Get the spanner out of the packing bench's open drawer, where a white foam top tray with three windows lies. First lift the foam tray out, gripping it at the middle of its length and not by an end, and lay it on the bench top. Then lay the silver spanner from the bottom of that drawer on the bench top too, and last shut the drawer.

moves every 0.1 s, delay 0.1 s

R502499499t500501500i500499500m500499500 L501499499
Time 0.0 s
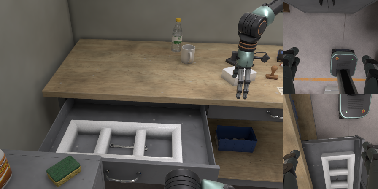C534 R594634467500600500489500401126t500425646i512574647m488574647e657555510 L521666326501600500512500599126t500575645i512426647m488426647e599615317

R499498500500500501500t500509500i500491500m500491500
R494498501500500503500t500512500i500488500m500488500
R484498502498501506500t500511500i500489500m500489500
R474498503497501508500t500508499i500490499m500490499
R466497504497501511500t500506500i500489500m500489500
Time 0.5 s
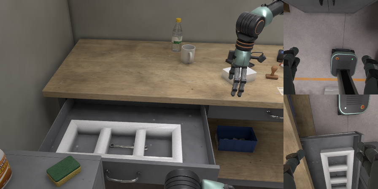C534 R588634468494600498488497401106t500438646i512561647m488561647e658559510 L521666326501600500512500599126t500575645i512426647m488426647e599615317

R459497503496501512500t500506500i500489500m500489500
R455498504497501512500t500506500i500488500m500488500
R452498503498501513500t500507500i500489500m500489500
R453498503500500512500t500508500i500496500m500496500
R452498503500500510500t500509500i500495500m500495500
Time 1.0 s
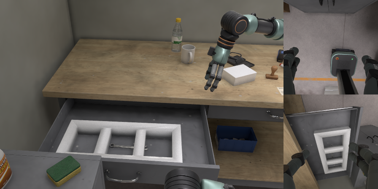C534 R563633470472596492488488401080t500447646i512544647m488544647e656591497 L521666326501600500512500599126t500575645i512426647m488426647e599615317

R452499502500501509500t500509500i500496500m500496500
R451499501501501509500t500498500i500499500m500499500
R450498500502501508500t500506499i500492499m500492499
R450498498502501506500t500502500i500499500m500499500
R449498496501501505500t500504500
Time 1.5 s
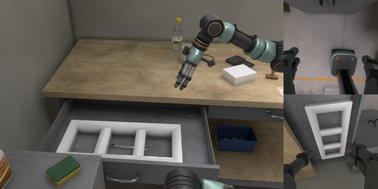C534 R535633471458591493489487401066t500456646i512538646m488538646e636609476 L520666326501600500512500599126t500575645i512426647m488426647e599615317

R448497495502501505500t500502500i500502500m500502500
R450496497503501505500t500502500
R451496498503501504500
R451495498504500504500
R452495498506500503500
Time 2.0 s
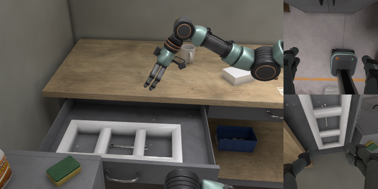C534 R507631469452588496490489401064t500459646i512539646m488539646e611608460 L520666326501600500512500599126t500575645i512426647m488426647e600615317

R456494497506500503500
R463493496506499502500
R474494497505499502500
R484495498504500502500
R493497500
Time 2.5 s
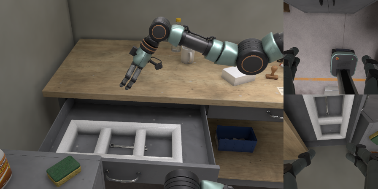C534 R486629467449586503492499400064t500459646i512540646m488540646e593596450 L520666326501600500512500599126t500575645i512426647m488426647e600615317

hold
R501499501500500500500
R501499500
hold
R502500499 L501500499
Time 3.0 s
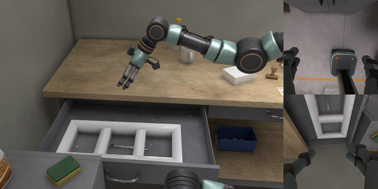C534 R484629467449586504492500400064t500459646i512540646m488540646e591595449 L521666326501600500512500599126t500575645i512426647m488426647e600615317

R502503500e499503500 L501504499e498503500
R502507500e498508500 L501508500e498509500
R501512500e498512500 L501512500e498513500
R501516500e498515500 L501516500e498516500
R501520499e499518500 L501521500e498519500
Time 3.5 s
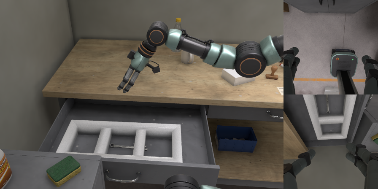C534 R485633467449586504492500400064t500459646i512540646m488540646e592598449 L520671326501600500512500599126t500575645i512426647m488426647e600619317

R501523499e499520499 L501524500e498520500
R501525500e499520499 L501525500e499520500
R502522500e499520500 L501522500e498520500
R502518500e499519500 L501518500e498520500
R502520499e499520500 L501520499e498520500
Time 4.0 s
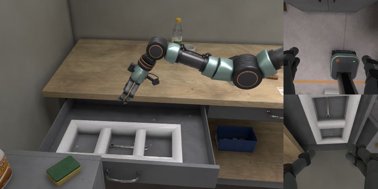C534 R485646467449586504492500400064t500459646i512540646m488540646e592610449 L520684326501600500512500599126t500575645i512426647m488426647e600630317

R501520499e498519500 L502520499e498520500
R501520499e498519500 L502520499e498520500
R501519500e498518500 L501519500e498519500
R501518500e499518500 L501519500e498519500
R502519500e499519500 L501520500e498519500
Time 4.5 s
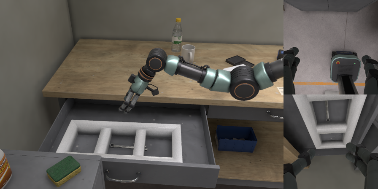C534 R485658467449586504492500400064t500459646i512540646m488540646e592622449 L521696326501600500512500599126t500575645i512426647m488426647e600642317

R501518500e499518500 L501518500e498519500
R501520500e499519500 L501519500e498519500
R501519499e498519500 L501519500e498520500
R502519499e499519500 L501519500e498519500
R501518499e499518500 L501518500e498519500
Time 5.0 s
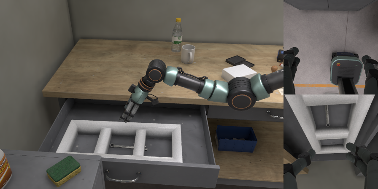C534 R485670467449586504492500400064t500459646i512540646m488540646e592633449 L521707326501600500512500599126t500575645i512426647m488426647e600653317

R501518500e499518500 L501519499e498519500
R501518500e499518500 L500519499e498519500
R502519500e499520500 L501520499e498520500
R501520500e499520500 L501520500e498520500
R501520500e499520500 L501520500e498520500
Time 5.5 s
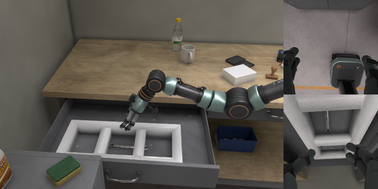C534 R485681467449586504492500400064t500459646i512540646m488540646e592644449 L521718326501600500512500599126t500575645i512426647m488426647e600664317

R501519499e499519500 L501519500e498520500
R501519499e499519500 L501520500e499520500
R501519499e499519500 L501520500e499520500
R501518500e499519500 L501518500e498520500
R501514500e498518500 L501514500e498519500
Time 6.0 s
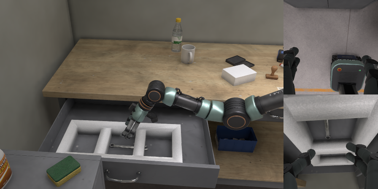C534 R485693467449586504492500400064t500459646i512540646m488540646e592658449 L521730326501600500512500599126t500575645i512426647m488426647e600678317

R501509500e498514500 L501510500e498515500
R501504500 L500505499e498507500
hold
hold
hold
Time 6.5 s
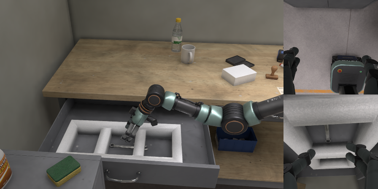C534 R485696467449586504492500400064t500459646i512540646m488540646e591662449 L520733326501600500512500599126t500575645i512426647m488426647e599683317

L501500500
hold
R501504499
R500515499
R499524500
R499527502
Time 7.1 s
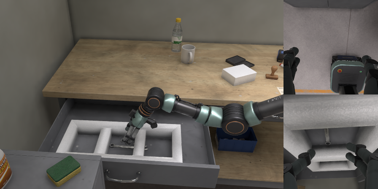C534 R484701467449586504492500400064t500459646i512540646m488540646e592662449 L521734326501600500512500599126t500575645i512426647m488426647e599683317

R500523506 L501499500
R501513513
R502504518
R503500520
R503498520
